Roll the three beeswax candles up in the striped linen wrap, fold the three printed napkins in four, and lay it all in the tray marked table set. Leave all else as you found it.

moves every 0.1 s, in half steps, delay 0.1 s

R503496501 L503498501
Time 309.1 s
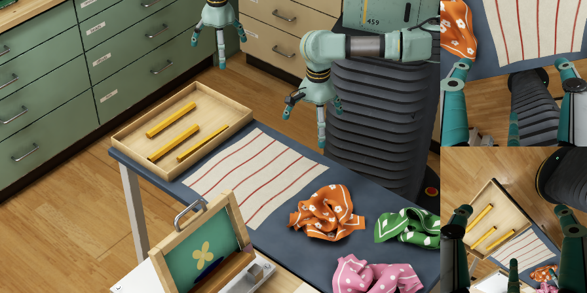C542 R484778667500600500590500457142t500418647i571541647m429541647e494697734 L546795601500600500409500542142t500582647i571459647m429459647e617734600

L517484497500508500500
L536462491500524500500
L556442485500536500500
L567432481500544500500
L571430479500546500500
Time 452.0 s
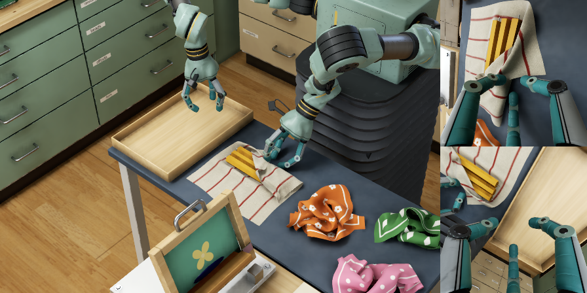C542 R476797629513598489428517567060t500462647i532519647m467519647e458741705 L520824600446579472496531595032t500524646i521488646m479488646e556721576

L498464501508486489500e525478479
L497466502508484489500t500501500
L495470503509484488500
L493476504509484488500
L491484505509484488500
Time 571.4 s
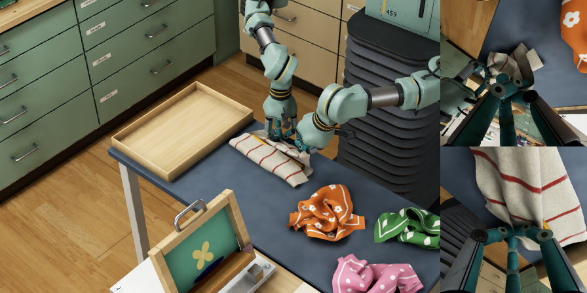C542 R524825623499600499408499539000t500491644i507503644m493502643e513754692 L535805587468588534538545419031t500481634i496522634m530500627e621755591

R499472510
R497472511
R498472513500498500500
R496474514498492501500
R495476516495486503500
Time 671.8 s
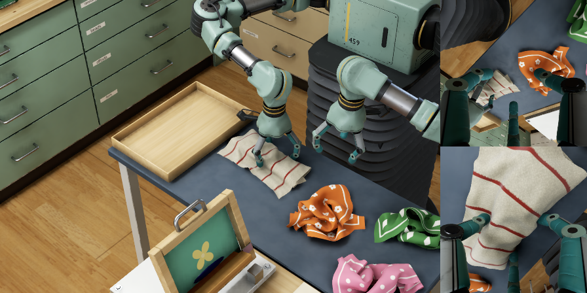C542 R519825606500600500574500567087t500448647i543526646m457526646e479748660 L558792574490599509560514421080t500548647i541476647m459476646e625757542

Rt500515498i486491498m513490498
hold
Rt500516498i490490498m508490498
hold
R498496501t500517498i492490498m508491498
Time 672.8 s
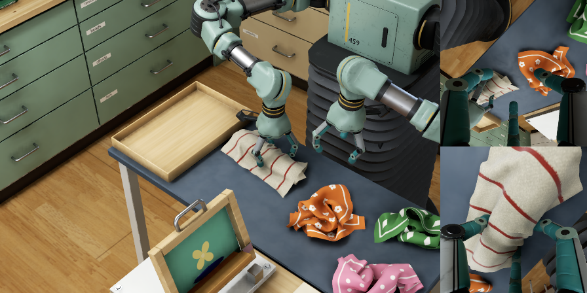C542 R519826606500600500574500567064t500454646i529522645m471523645e479748660 L558792574490599509560514421080t500548647i541476647m459476646e625757542

Rt500512498i492493498m508493498
Rt500509499i497496500m503496500
Rt500507500i500497501m500497501
Ri502498501m498497501
Rt500506500m497498501
Ri502498500
Rt500505499
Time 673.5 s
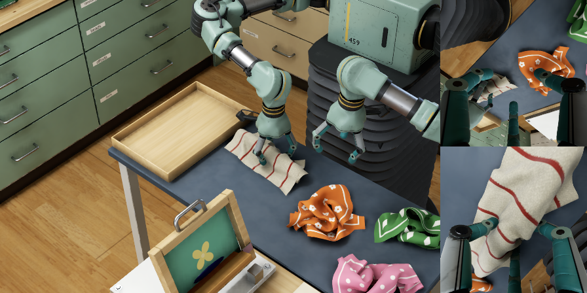C542 R519825605500600500574501567051t500463647i525518646m474518646e479748660 L558792574490599509560514421080t500548647i541476647m459476646e625757542

Ri502498500m498498500
Ri502498501
hold
Rt500504499
Ri501498500m499498500
hold
R499498503t500508498i496495498m504495499
Rt500511497i492493497m508493497
R498498501t500512497
hold
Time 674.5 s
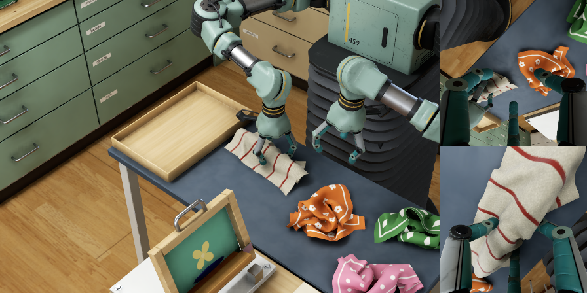C542 R519825605500600500574500567052t500463647i526518646m474518646e479748660 L558792574490599509560514421080t500548647i541476647m459476646e625757542

hold
hold
hold
hold
Ri496493498
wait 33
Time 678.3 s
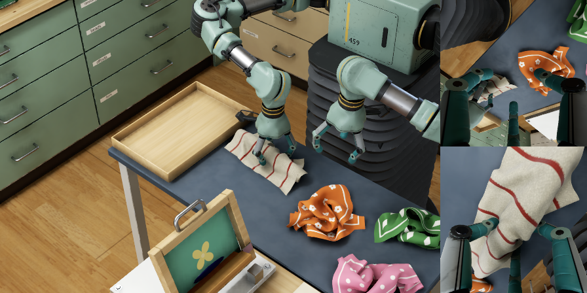C542 R518826605500600500574500567048t500463647i523518645m477518645e479748660 L558792574490599509560514421080t500548647i541476647m459476646e625757542

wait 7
R501494502
R501492502
R501488502
R501486502
R501484502
R502480503
R500476504
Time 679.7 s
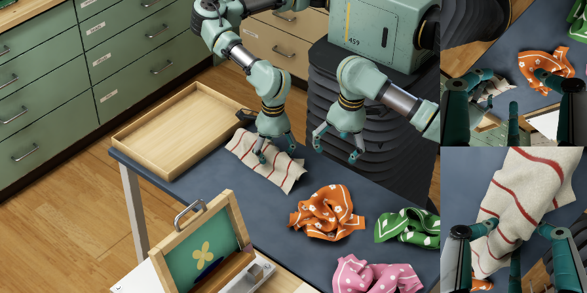C542 R519824605500600500574500567048t500463647i523518645m477518645e479747660 L558792574490599509560514421080t500548647i541476647m459476646e625757542

R500472504
R499468503
R499464503
R497460504
R498460505
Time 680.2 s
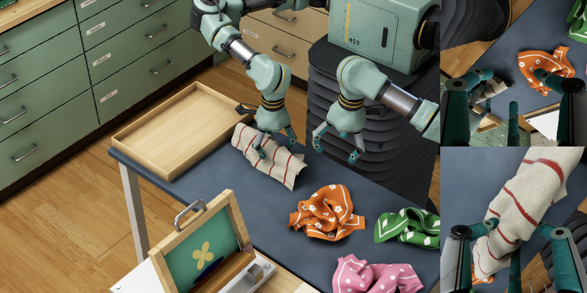C542 R518819605500600500574500567048t500463647i523518645m477518645e479744661 L558792574490599509560514421080t500548647i541476647m459476646e625757542

R497468504
hold
hold
hold
hold
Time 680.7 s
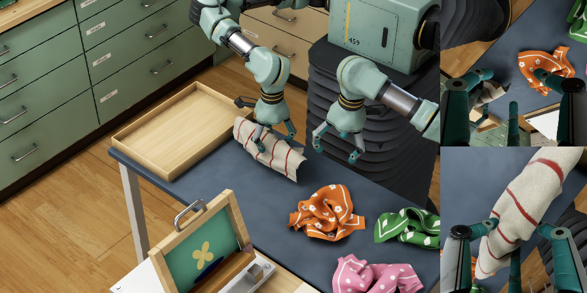C542 R518814606500600500574500567048t500463647i523518645m477518645e478740662 L558792574490599509560514421080t500548647i541476647m459476646e625757542

hold
hold
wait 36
R497486506500508500500
R490476510500514500500
R483470514500518500500
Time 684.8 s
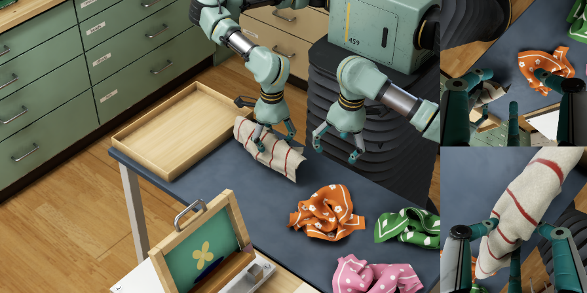C542 R518814606500600500576500565048t500463647i523518645m477518645e478740662 L558792574490599510560514421080t500548647i541476647m459476646e625757542

R477468515500518500500
R475470516500518500500
R472472516500520500500
R472476516500520500500
R470480517500520500500m503493499
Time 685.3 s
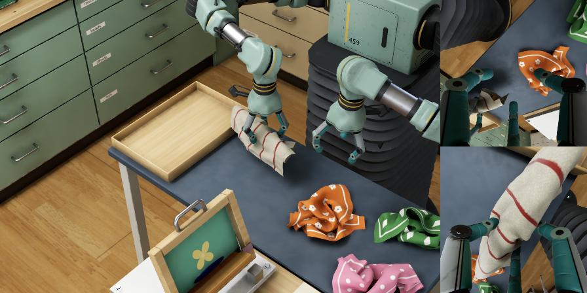C542 R513808608500600500584500555048t500463647i523518645m477518645e477737667 L558792574490599509560514421080t500548647i541476647m459476646e625757542

R469484518500524500500
R464486518500528500500
R460488518501532502500
R458490519501532502500
R453490519501532502500
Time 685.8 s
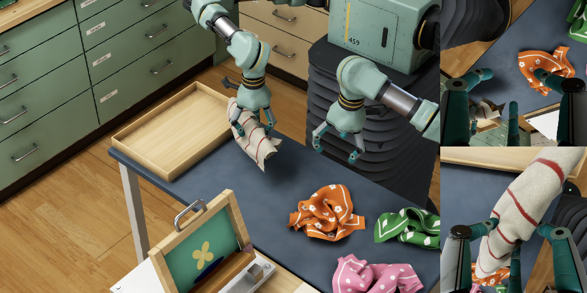C542 R505806611500600500592500539048t500463647i523518645m478518645e474737673 L558792574490599509560514421080t500548647i541476647m459476646e625757542

R452490517500532500500
R451490518500534500500
R451492518500534500500
R449492519500534500500
R449494519498534501500
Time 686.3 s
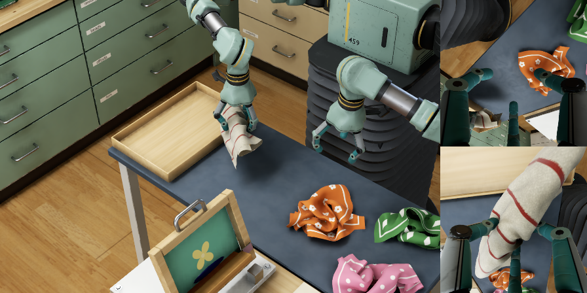C542 R495805615500600500599500517048t500463647i523518645m478518645e472737680 L558792574490599509560514421080t500548647i541476647m459476646e625757542

R450494521498534501500
R452496520501532502500
R454496521501532502500
R456496520501532502500
R456498520500534500500
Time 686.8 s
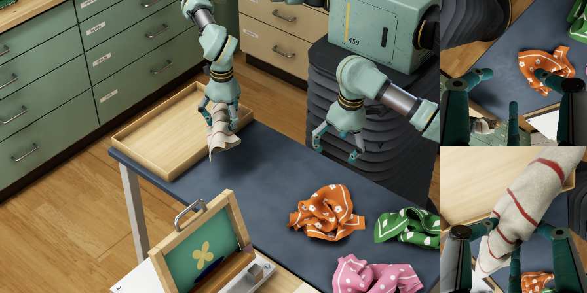C542 R485804618500600500600500494048t500463647i523518645m478518645e470738686 L558792574490599509560514421080t500548647i541476647m459476646e625757542

R456498520500534500500
R454500521500534500500
R455502523500534500500
R457502522500532500500
R459504521500532500500
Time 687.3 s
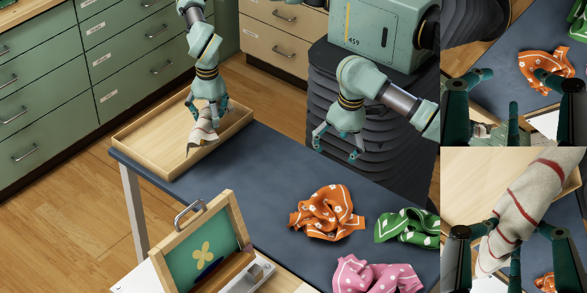C542 R476805622500600500596500470047t500463647i523518645m478518645e469739691 L558792574490599509560514421080t500548647i541476647m459476646e625757542

R462504522499532503500i496493498
R463504521501534502500
R466504521501534502500
R469504522500532500500
R471508521500526500500m503493498
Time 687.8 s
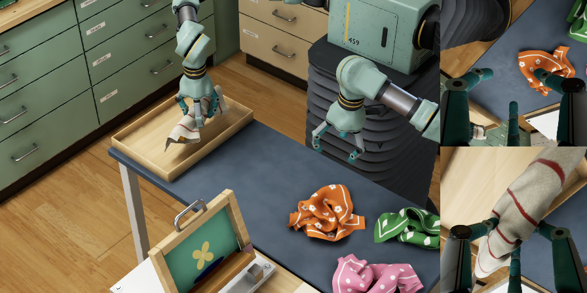C542 R468807626500600501586500449047t500463647i523518645m478518645e468741696 L558792574490599509560514421080t500548647i541476647m459476646e625757542

R473510522500520500500
R477512520500516500500
R479516519500514500500
R480518518498512501500
R480520518499512503500
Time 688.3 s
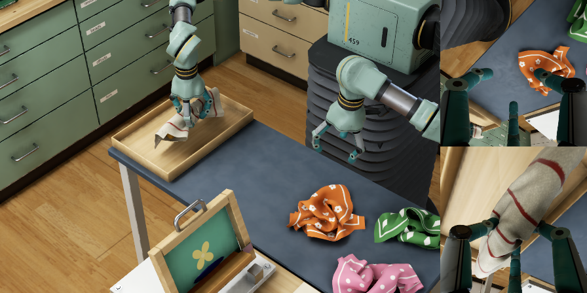C542 R462810630500600501579500438047t500463647i523518645m478518645e467743700 L558792574490599509560514421080t500548647i541476647m459476646e625757542

R483520519501512502500
R486520517500512500500
R487520514
R489520513
R489522513
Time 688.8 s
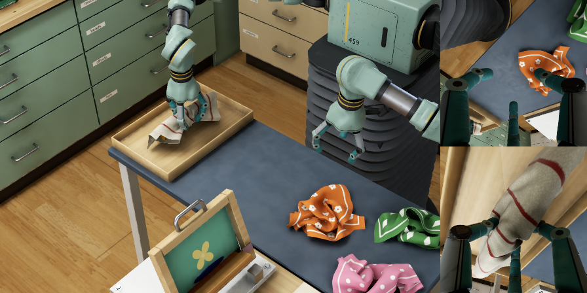C542 R459815633500600500574500433047t500463647i523518645m478518645e467746702 L558792574490599509560514421080t500548647i541476647m459476646e625757542

R491522512
R491518512
R491514512
R489510513
R487506514
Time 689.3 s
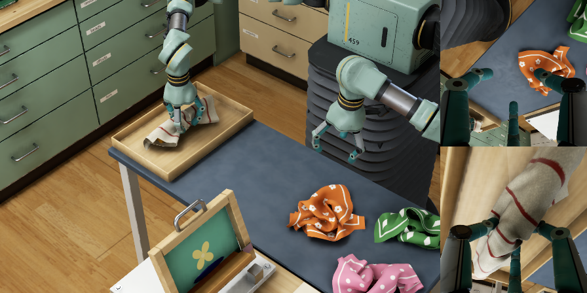C542 R456820635500600500574500432047t500463647i523518645m478518645e466749705 L558792574490599509560514421080t500548647i541476647m459476646e625757542

R486504517
R486502517
R485500518
R485498518
R483498519
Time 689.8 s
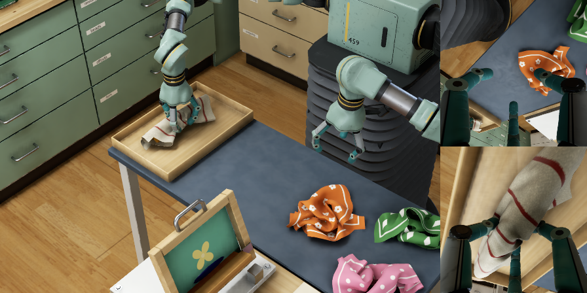C542 R453821638500600500574500432047t500463647i523518645m478518645e466750707 L558792574490599509560514421080t500548647i541476647m459476646e625757542

R485498518e501492506
R489496513e500496500
Re500496496
hold
hold
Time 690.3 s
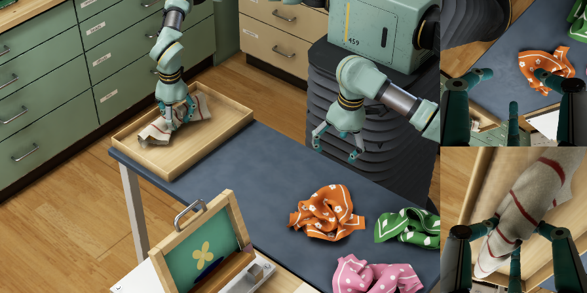C542 R450821641500600500574500432047t500463647i523518645m478518645e466749709 L557792574490599509560514421080t500548647i541476647m459476646e625757542

hold
hold
R503496501
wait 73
R501496502
R497498506
R492500511
R490502515
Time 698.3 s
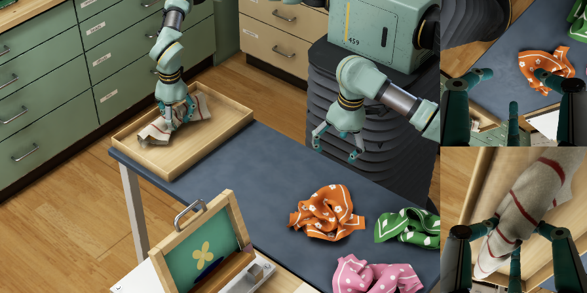C542 R449821641500600500574500432047t500463647i523518645m478518645e466749709 L558792574490599509560514421080t500548647i541476647m459476646e625757542

R490502515
R491504512
R492504511
R493506508501502502500
R497506506
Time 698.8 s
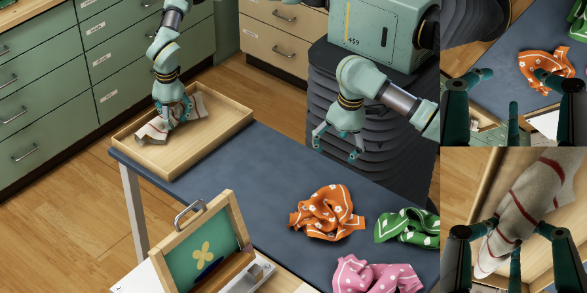C542 R447823643500600500574500432047t500463647i523518645m478518645e466750710 L557792574490599509560514421080t500548647i541476647m459476646e625757542

hold
R501500502
hold
hold
hold
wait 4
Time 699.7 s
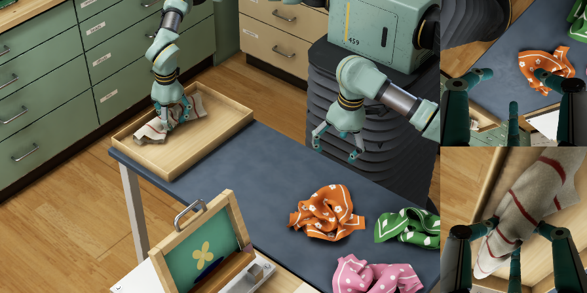C542 R446824644500600500573501432047t500463647i523518645m478518645e466751711 L557792574490599509560514421080t500548647i541476647m459476646e625757542

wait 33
R503496501500498500500t500511498i497494499m502494499
R503498501t500508498i501497500m498496500
Rt500503499i506500501m493499501
Rt500499499i509502501m489501501
R503498498t500490499i518506501m481506501
Rt500481499i525509500m475510500
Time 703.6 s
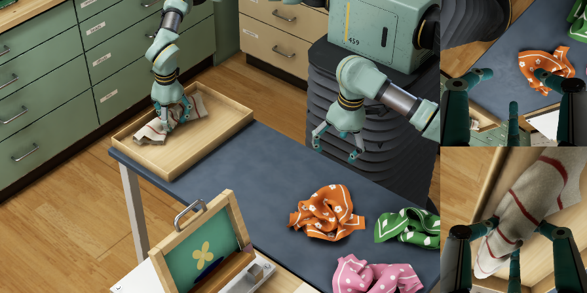C542 R446824644500600500574500432053t500462647i527519646m473518646e466751711 L558792574490599509560514421080t500548647i541476647m459476646e625757542

R505498497t500484500i519507500m483509500
R507496496t500493500i508504500m493504500
Ri500501500m501501500
R507496496
R507496496i498499500
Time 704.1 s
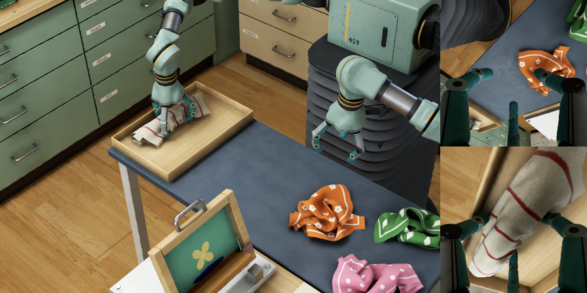C542 R447824644500600500574500432093t500446646i548527647m453527646e466751710 L558792574490599509560514421080t500548647i541476647m459476646e625757542

R509496495
R509496495
R509498495
hold
R506496499
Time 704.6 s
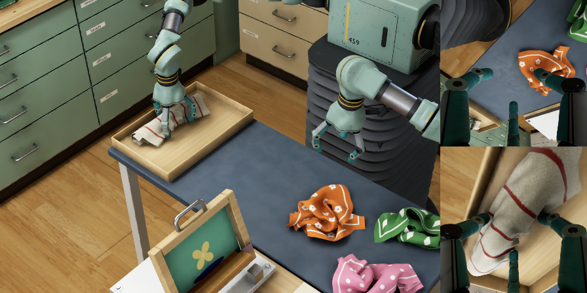C542 R448824643500600500574500432091t500446646i546527647m454527646e466751709 L558792574490599509560514421080t500548647i541476647m459476646e625757542

R506496499497500499500
Ri501500500m499500500
R504494500
R503492501500500500500
R503488501
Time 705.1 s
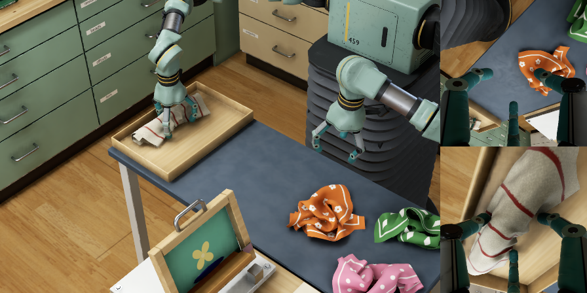C542 R449824642500600499574499432091t500446646i546526647m454527646e466751710 L558792574490599509560514421080t500548647i541476647m459476646e625757542

R503484501
R503478501
R503472501
R504464500
R504458500
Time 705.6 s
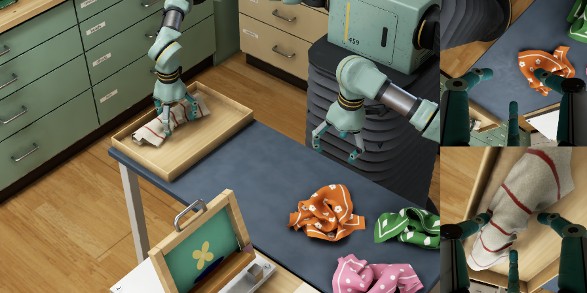C542 R449821642500600500574500432092t500446646i547527647m453527646e466749710 L558792574490599509560514421080t500548647i541476647m459476646e625757542

R505452497
R505450497i499500500m501499500
R509452495500496500500
R510454494500492500500
R517456493500488500500
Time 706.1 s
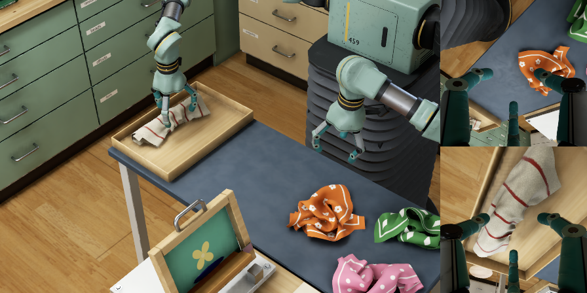C542 R449813642500600499574500433091t500446646i546527647m454527646e467745710 L558792574490599509560514421080t500548647i541476647m459476646e625757542

R520454491500488500500
R525456488500488500500
R526458485500488500500
R522470490
R513480495
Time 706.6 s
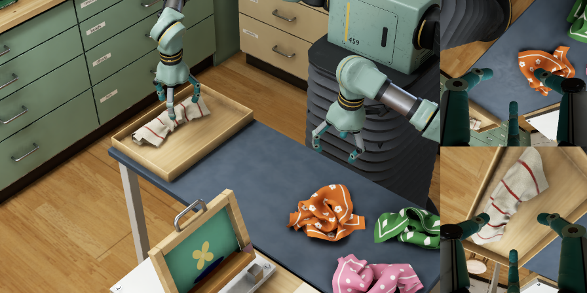C542 R453804639500600499579499439091t500446646i546527647m454526646e467741709 L558792574490599509560514421080t500548647i541476647m459476646e625757542

hold
hold
hold
R519490485497500499500t500504500i496498500m504498500 L507498487t500496500i496502500m504502500
R537484468494500497500t500505500 L509498472t500495499i494503499m506503500
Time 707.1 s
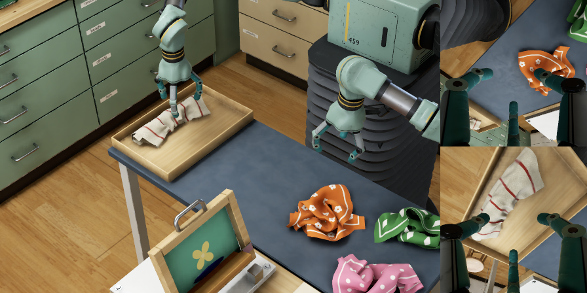C542 R454802639500600499580499441091t500447646i546527647m454526646e467740709 L558792574490599509560514421079t500548647i541476647m459476646e625757542

R553478452493502495500t500501500i499499500m502499500 L513498458t500484497i481511496m519511496
R559476446490502494500t500505500i494496500m506496500 L513500454t500496500i496503500m504503500
R560476448490502494500t500502500i498499500m501499500 L513502454t500502501i503499501m497499501
R558478449489502492500t500504500i495498500m504498500 L511502455
R558478449489502492500t500500501i501501500m499501500e502496462 L511502457
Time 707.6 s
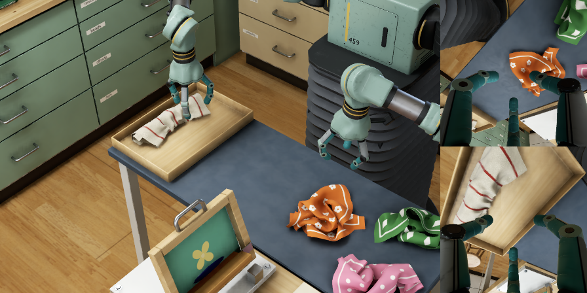C542 R464799629504600494580493440078t500452646i541523647m459523646e467739704 L560793566490599510560514421064t500541647i534481646m466480646e629756542

R558480449489502492500t500499500 L511502457
R557482450490502494500t500499500 L510504460i501499500
R557486450490502494500 L510504460
R557490450489502492500 L511506462
R558492452489502492500t500504500i496498500m504498500 L509506463t500496500i496502500m504502500
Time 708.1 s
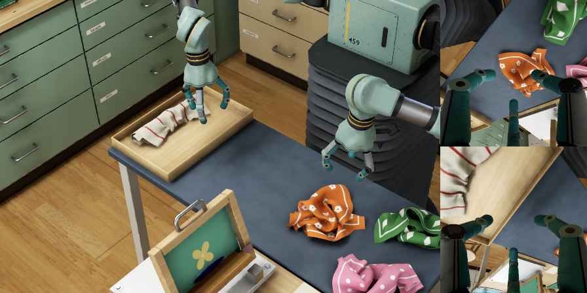C542 R476795619508599487578486439080t500452646i541524647m459524646e468739698 L561794557490599510560514421070t500543647i537479647m463479647e634755541

R556494453489502492500t500505500i496497500 L507508464t500495499i494503499m506503499
R556496453489504492500t500505500i496497500m504498500 L507508464t500485497i481511495m519511495
R556498453489504492500t500505500i496497500m504498500 L507510464t500496499i496502499m504502499
R555498451488504491500t500505500i496497500m504498500 L508512466t500502501i503498501m497498501
R553498452488504491500t500504500i496498500m504497500 L507516468
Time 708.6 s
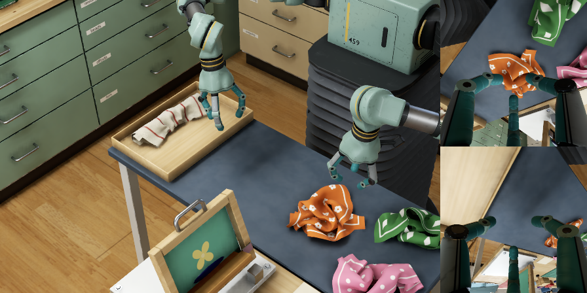C542 R487795609513597479576477439068t500458647i536521647m463521647e468742691 L563796550490599510560514421046t500533645i526485644m474485645e637755541

R554498454488504491500t500503499i496498499m504497499 L507518468
R554498454489504492500t500501500i498499500m502499500 L506520469
R554498454489504492500t500503499i496498499m504498499 L506522469i501500500
R554498454489504492500t500500501i500500501m500500501 L506524469
R552496455488504491500 L506526469
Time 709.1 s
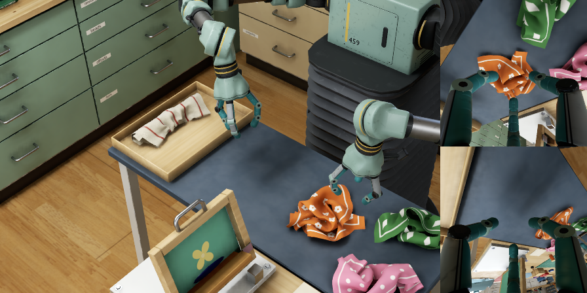C542 R498795598518594472573468439058t500463646i532518646m468518646e469745684 L564800543490599510560514421060t500538647i533481646m467481647e639757541

R552498455488504491500 L505528472
R549496456489504492500 L504526475
R536498471493502495500 L503518485
L502510492
hold
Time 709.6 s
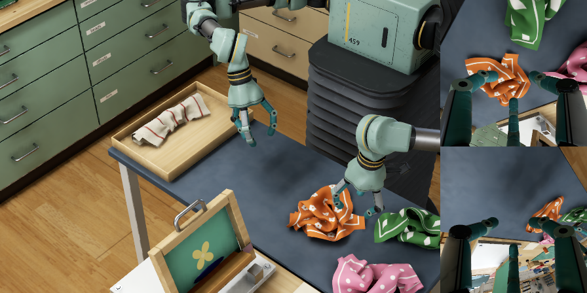C542 R507795590522591465569461440060t500462647i533519647m467519647e471749677 L565806537490599510560514421060t500538647i533481646m467481647e640759541

hold
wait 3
L499496503
R499498503 L497496504
hold
hold
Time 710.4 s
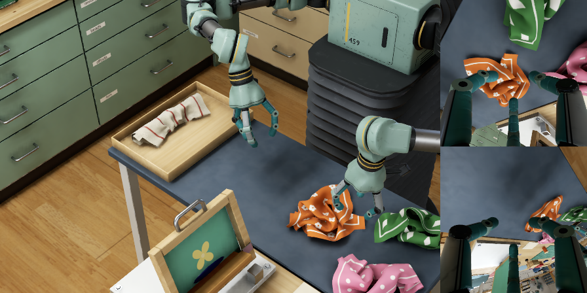C542 R507795589522591465569460440060t500462647i533519647m467519647e471749676 L564806537490599509560514421060t500538647i533481646m467481647e639760541

hold
hold
L475498505499496498500t500495500i496502500m504502500
L448498506498494497500
L427498509497492495500t500495500i496502500m504502500
L421496510497490495500t500499500i499501500m501501500
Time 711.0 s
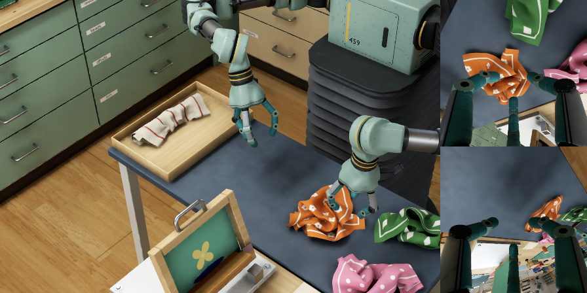C542 R508795589522591465569460440060t500462647i533519647m467519647e471749676 L560806537490599509561513422053t500534647i530483646m470483646e636760541

L423496509495490496500t500493498i492505498m508505498
L427496509495490496500t500498500i498501500m502502500
L431496509495490496500t500494498i493504498m507504498
L436498508495490496500t500499501i499500501m501500501
L440500508495492496500t500496499i494503499m506503499
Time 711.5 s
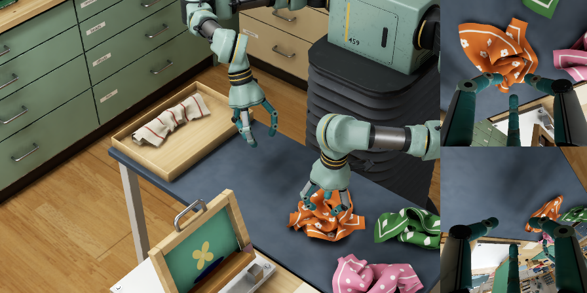C542 R507795590522591465569460440060t500462647i533519647m467519647e471749676 L545806538494600506567509426040t500528645i524486645m476486645e619758543

L443502509495492496500t500487495i484509493m517509493
L447508507495494496500t500498499i497502499m503502499
L449512508495494496500t500492498i491506496m509506496
L451518507495494496500t500507504i509495505m490495505
L454522508495494496500t500506503
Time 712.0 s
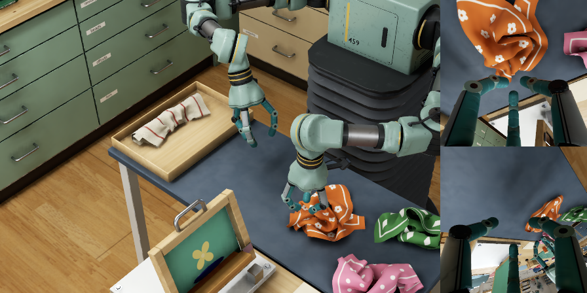C542 R507795590522591465569460440060t500462647i533519647m467519647e471749676 L533808539497600503571504430019t500520644i515492642m486492642e606757547

L457526506495494496500
L463528507495494496500
L475520505m499499500
hold
hold
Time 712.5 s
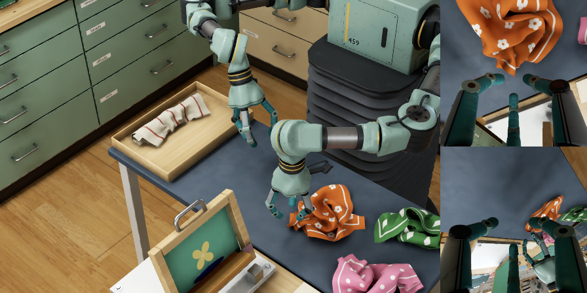C542 R507795590522591465569460440060t500462647i533519647m467519647e471749676 L525813540500600501574500432038t500527647i523487647m477487647e596758552

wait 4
L503498501
hold
hold
L504508500
L505518502
L505526502
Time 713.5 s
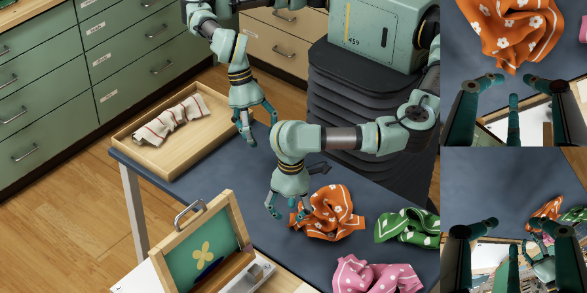C542 R507795590522591465569460440060t500462647i533519647m467519647e471749677 L525814540500600501574500432038t500527647i523487647m477487647e595759552

L504530503
L505530504
L505530504
L505530504
L504530503498500501500
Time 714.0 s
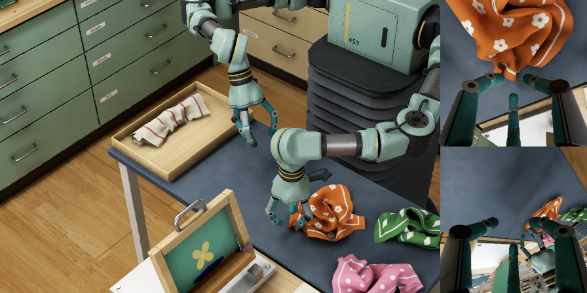C542 R507795590522591465569460440060t500462647i533519647m467519647e471749676 L526820540500600500574500432038t500527647i523487647m477487647e596763552

L504520503
L504510503
hold
hold
hold
